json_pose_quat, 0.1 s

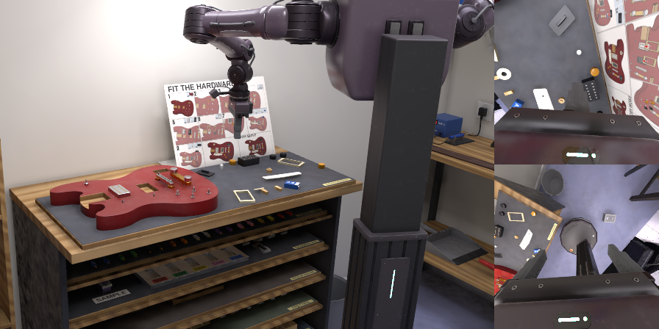R 305 -191 439, 0 1 -100, -51 -86 -1, 110. L 476 298 137, 1 0 -100, 100 3 1, 0. Base. Camera -1466 696 714, 92 -21 -32, -20 -98 5
{"right": {"position": [0.305, -0.191, 0.439], "rotation": [0.003, -0.964, 0.266, 0.002], "gripper": 0.110}, "left": {"position": [0.476, 0.298, 0.137], "rotation": [0.001, 0.698, 0.716, 0.003], "gripper": 0.000}, "base": [0.000, 0.000, 0.000]}

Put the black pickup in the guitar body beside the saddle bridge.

{"right": {"position": [0.305, -0.191, 0.438]}, "left": {"position": [0.481, 0.293, 0.132], "rotation": [0.001, 0.689, 0.725, 0.002], "gripper": 0.040}}
